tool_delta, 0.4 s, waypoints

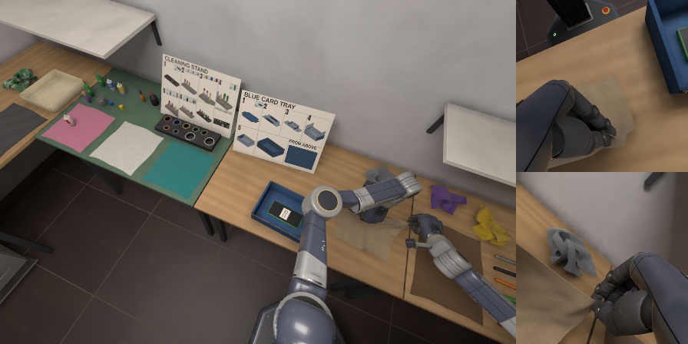R 640 878 292, 10 95 29, 25 -31 92, 0, tips 16 48 121, 22 56 125, 5 49 123, -12 49 122, -27 51 109. L 442 878 355, -8 86 51, 23 -48 84, 0, tips 12 -44 125, 22 -48 125, 3 -51 128, -13 -47 122, -28 -49 109. Base. Camera 1004, 4 86 50, 100 -5 0

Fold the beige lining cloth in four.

R500501499t501509496i498489495m500499499l500501500 L501500500500500500501t505477491i497512494m502510495r500500500l500500500 B500500500
